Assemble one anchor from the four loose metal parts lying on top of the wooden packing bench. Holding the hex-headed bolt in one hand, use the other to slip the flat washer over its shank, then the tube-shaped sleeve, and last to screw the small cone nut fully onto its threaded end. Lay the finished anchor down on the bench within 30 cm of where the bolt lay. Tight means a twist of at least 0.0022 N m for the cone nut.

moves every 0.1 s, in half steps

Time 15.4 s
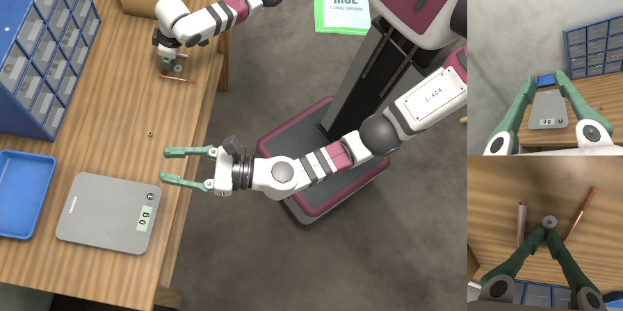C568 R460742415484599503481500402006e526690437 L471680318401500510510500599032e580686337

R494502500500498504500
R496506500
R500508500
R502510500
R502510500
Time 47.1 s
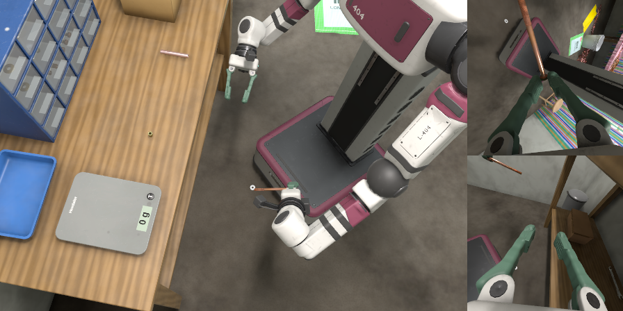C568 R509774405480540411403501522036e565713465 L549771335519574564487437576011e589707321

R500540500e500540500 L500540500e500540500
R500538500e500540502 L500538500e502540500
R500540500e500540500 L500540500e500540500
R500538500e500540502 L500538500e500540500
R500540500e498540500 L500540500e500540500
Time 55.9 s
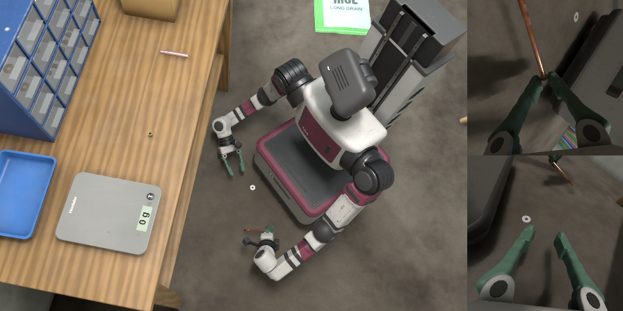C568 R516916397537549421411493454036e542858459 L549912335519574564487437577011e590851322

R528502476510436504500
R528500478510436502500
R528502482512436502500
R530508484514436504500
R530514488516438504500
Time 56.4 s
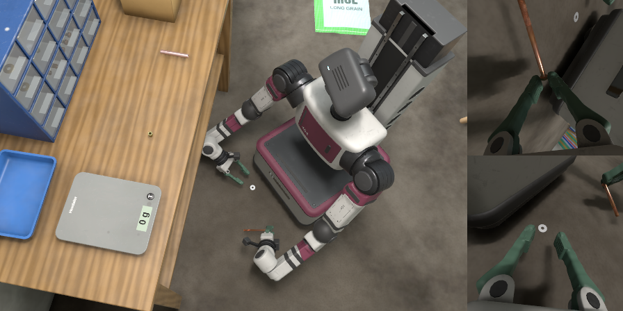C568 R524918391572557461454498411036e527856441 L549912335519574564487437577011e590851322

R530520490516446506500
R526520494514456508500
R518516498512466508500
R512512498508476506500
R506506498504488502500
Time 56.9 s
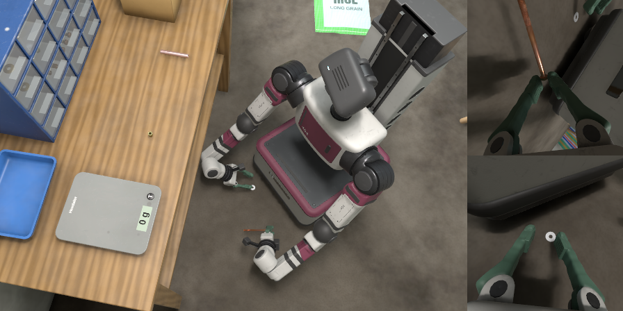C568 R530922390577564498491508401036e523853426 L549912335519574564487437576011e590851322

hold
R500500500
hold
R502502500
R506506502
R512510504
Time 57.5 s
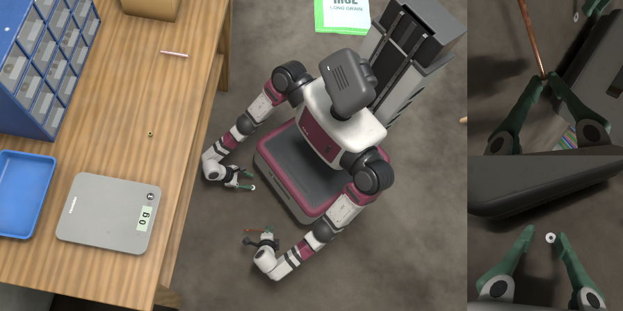C568 R531923390577564499492509401036e523853425 L549912335519574564487437576011e590851322

R516514508500500502500
R520516508
R516512506498500500500
R508508504
hold
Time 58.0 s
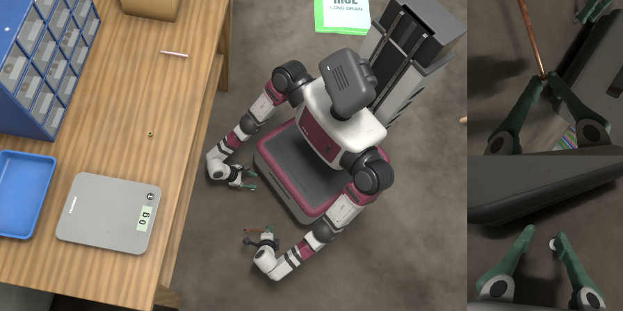C568 R535926391576564499492508401036e526855427 L549912335519574564487437576011e590851322

hold
hold
R500500500
R500502500
R500506500
R500506500
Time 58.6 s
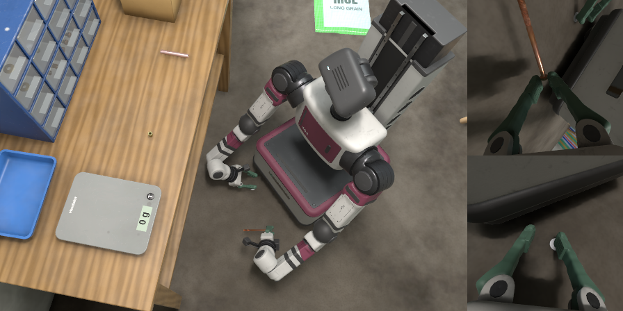C568 R535927391576564499492508401036e525855426 L549912335519574564487437576011e590851322

R500508502
R498508502502500500500
R500500500500500500500
R500500500500500502500
hold
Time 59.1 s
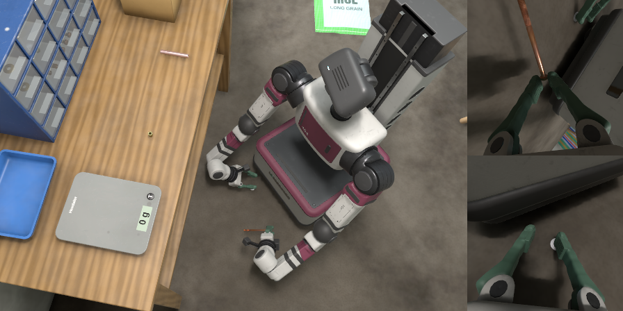C568 R535928391576565499492508401036e525854426 L549912335519574564487437576011e590851322

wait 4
R498500500
R498502500
R498504500502500500500
R498506498
R496506492500502502500
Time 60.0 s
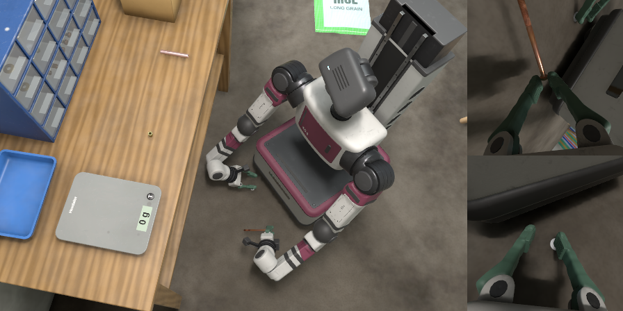C568 R535928391577564500492509401035e523853424 L549912335519574564487437576011e590851322

R494506486500506502500
R490506478502512504500
R488508474502518508500
R488508472502518508500
R488508470502516508500
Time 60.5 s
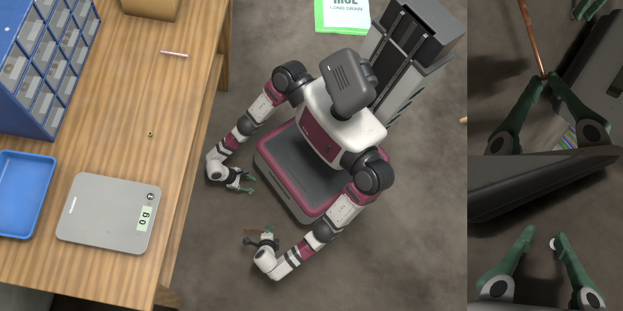C568 R533928386575566492482509402035e523853424 L549912335519574564487437576011e590851322

R488508470502516508500
R488508470504518506500
R488508472504516506500
R486508470502516508500
R488510472504516506500 L500504504
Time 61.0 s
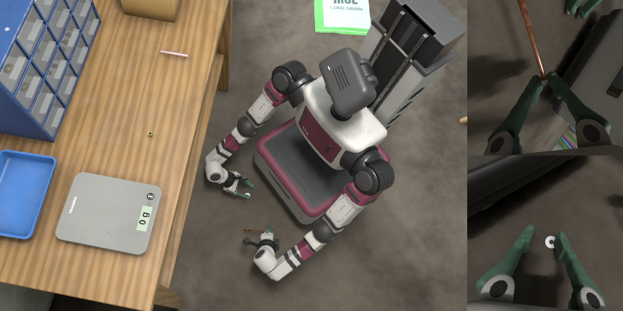C568 R529928379569570482467508406036e524853423 L549912335519574564487437577011e590851322

R490508474504516504500 L498506508
R490506472502516506500 L498510512500502500500
R490506472504516506500 L496512512
R490506474504514504500 L496514514500502500500
R490506472502514504500 L498514516500504500500
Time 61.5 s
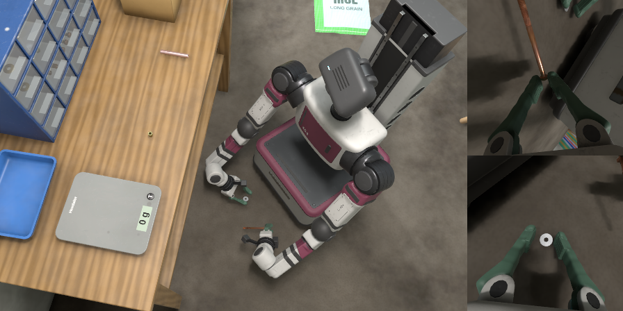C568 R526928372564573475454509411035e523853421 L548915338520574564488437577011e588851323

R488506470502516506500 L498514516
R486506466502516506500 L496514514500502500500
R486506466502514506500 L496514514
R488506464502516506500 L496514514500502500500
R488506462502516506500 L498514514
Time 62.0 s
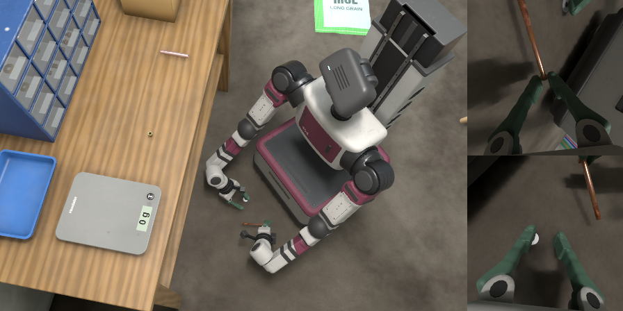C568 R523928366557576469442510419033e524852420 L547919342522574564490437577011e585851325

R488506464502514504500 L498514514500502500500
R488506462500514504500 L498514514
R492506466500512504500 L496512514500502500500
R494506472500510504500 L498510512
R496506474500508502500 L498508508
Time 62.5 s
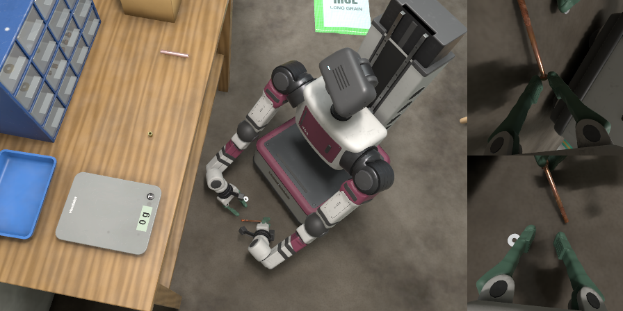C568 R519928359550579464432509427034e523851417 L547922346523574563491437577011e582850327

R502506484 L498504504
L500502502500502500500
R506506494
R506506494500500500500 L500500500500500500500
hold
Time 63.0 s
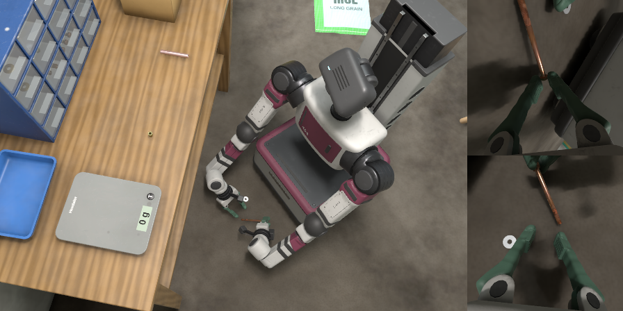C568 R519928357549579463431509428034e523851416 L546923347523574563492437577011e582850327

hold
R504502498 L500502500
R504498500
R504492506496496496500
R506488514494492492500
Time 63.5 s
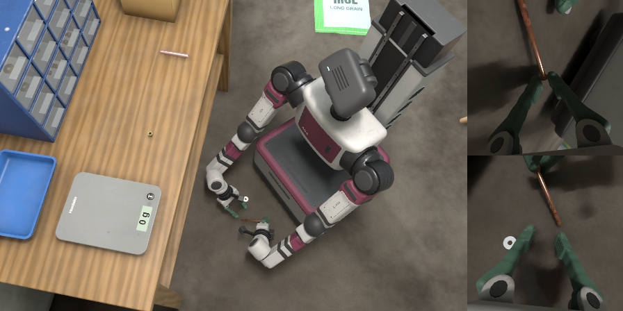C568 R519928358550578463432509427036e524851417 L547923346523574563492437577011e582850327

R510492528490488488500 L502500508500504500500
R516496536488486484500 L506500514502506500500
R518496538486486482500 L512500522504510498500
R518498538488486484500 L516500528506514498500
R516500540492492490500 L516500530508514498500
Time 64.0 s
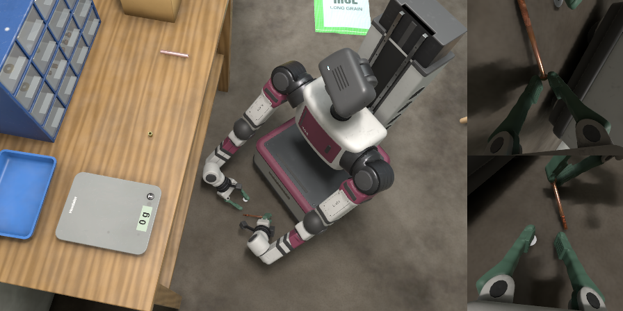C568 R523926367565566462443509419036e519850419 L549923351529572563497435576011e581850329

R514500538496500494500 L516500530506514498500
R512500538500504498500 L516500530506514498500
R512500536500506500500 L516500528506514498500
R512502530 L512500522504512498500
R508500522500504498500 L510500516504508498500
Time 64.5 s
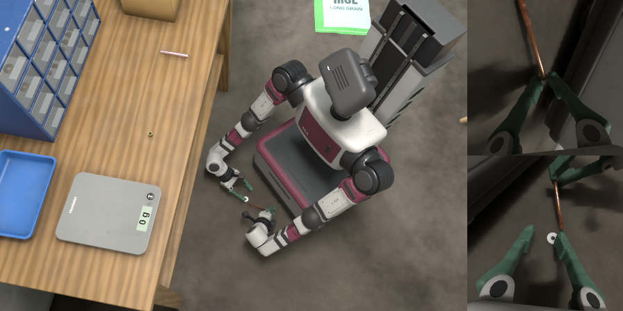C568 R527926377565564459441509420036e528856431 L553923359538568563505431572011e580851333

R504500512
hold
L500500500
hold
hold
R498502498
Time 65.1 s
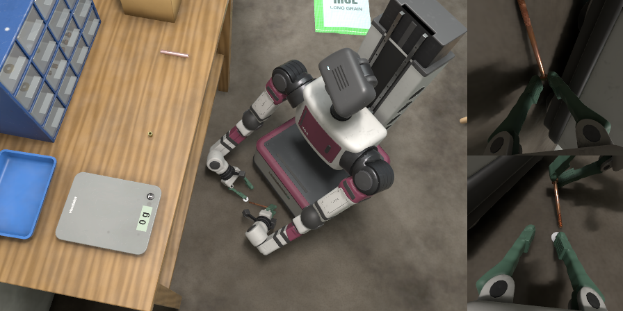C568 R527926378565564458440509421036e529857433 L554923360540567563506430571011e580851334

R498504496
R500504496
R500504498
R500504500
hold
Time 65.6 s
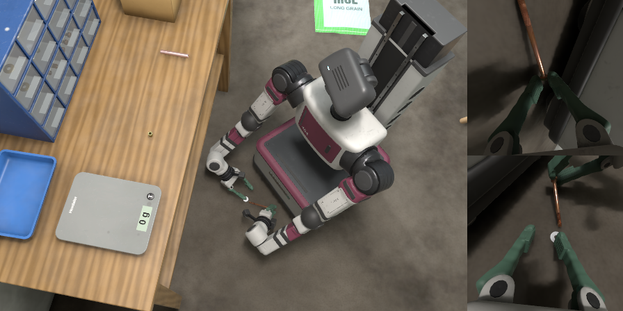C568 R527928378565564458440509421036e528856431 L554923360540567563506430571011e580851334

R500502500
R500504500
hold
hold
R500504502
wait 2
R500502502
hold
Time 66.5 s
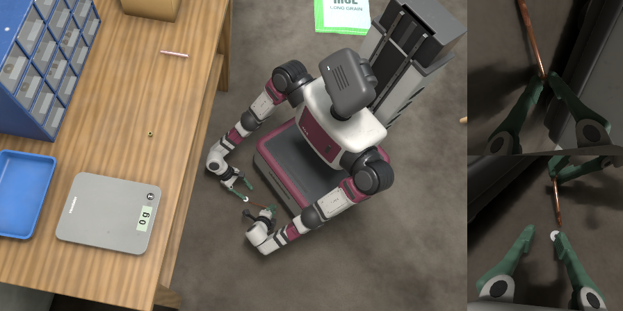C568 R527928378565564458440509421036e527856431 L554923360540567563506430571011e580851334

hold
hold
R500500500 L500502502500500502500
R500496500500498500500 L500502502500502502500
R498496500500494500500 L500504504502504504500
R496498502500488500500 L498504504
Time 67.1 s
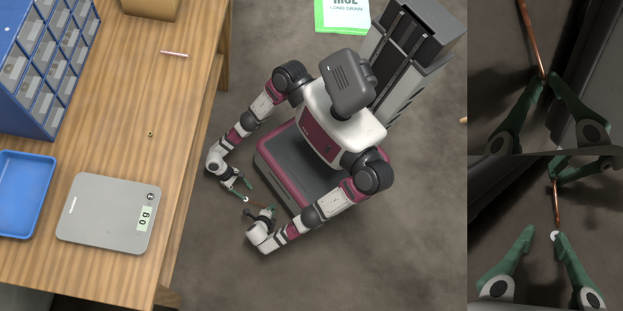C568 R526927378566564460443509419036e527856431 L554924361539567563509429570011e580851334

R494498502500484500500 L498504504502502504500
R494500500500484500500 L500504504502502504500
R496502500500490500500 L500506504500502504500
R498504500500494500500 L500504502500502502500
L500502500
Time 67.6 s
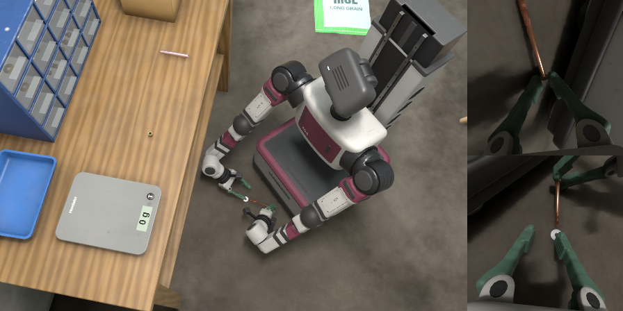C568 R525928378570564467451509413036e520851424 L554925361539568563512429569011e579851334

R498502498
R500502500
hold
L500502500
hold
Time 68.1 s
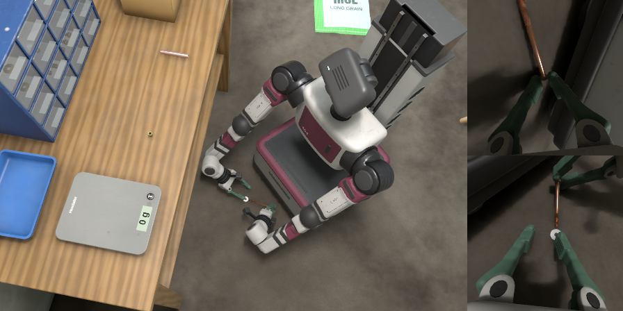C568 R525928378570564467451509413036e519851424 L554925361539568563512429569011e578850334

hold
R500502500 L496500500
L494500500
L494498502
L496498502
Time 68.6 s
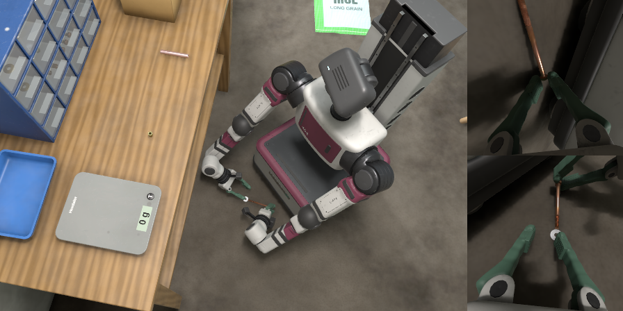C568 R525928378570563467451509413036e519851423 L552925362539568563512429569011e577849333

L496500502
hold
hold
L498500500
hold
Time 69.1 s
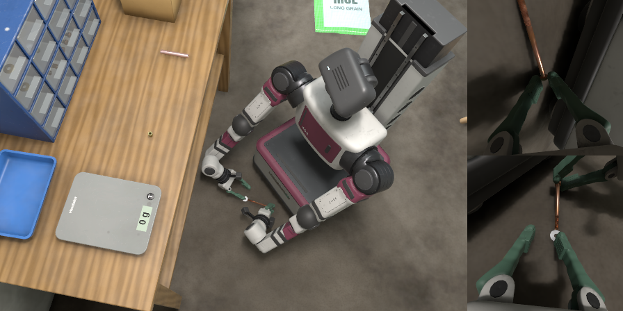C568 R525928378570564467451509413036e519851423 L552925362539568563512429569011e575848333

hold
hold
L498496500
L498492500
L498490502
L498490502
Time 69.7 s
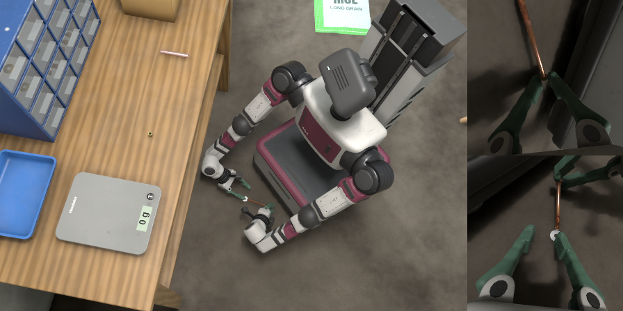C568 R525928378570564467451509413036e519851423 L552924362539568562512429570011e577850334

L500492502
L498492502
hold
hold
hold
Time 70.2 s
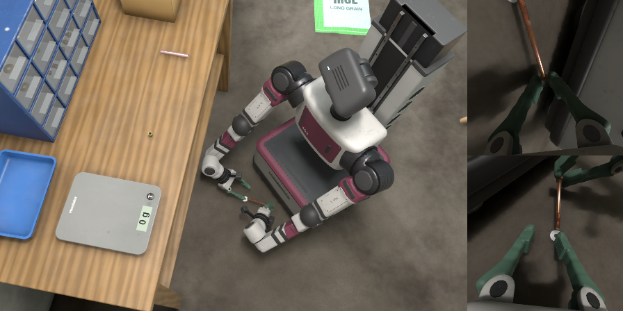C568 R525928378570564467451509413036e519851423 L551922362539568563512429569011e579851335

R502500500 L502502498
R502496500 L506504498
R504494500 L508504498
R506496498 L510506496
R504500498 L506508496
